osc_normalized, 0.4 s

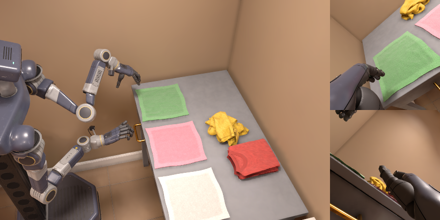R 504 7 801, 84 -1 -55, 55 0 84, 0, tips 64 95 80, 23 80 105, 4 84 111, -13 78 105, -32 69 91. L 548 246 952, 0 0 -100, -100 0 0, 96, tips 15 12 123, 21 -106 124, 4 -106 125, -13 -107 122, -28 -104 102. Base. Camera 418 -1110 2180, 17 66 -73, 97 -24 0

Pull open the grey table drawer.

[0.051, 0.386, -0.169, 0.006, -0.235, 0.000, 1.00, 0.000, 0.000, 0.000, 0.000, 0.000, 0.000, 0.000, 0.000, 0.000, 0.000, 0.000, 0.000, 0.000, 0.000, 0.000, 0.083, 0.063, 0.047, -0.005, -0.004, -0.007, -1.00, 0.000, 0.000, 0.000, 0.000, 0.000, 0.000, 0.000, 0.000, 0.000, 0.000, 0.000, 0.000, 0.000, 0.000, 0.000, 0.000, 0.000, 0.000]
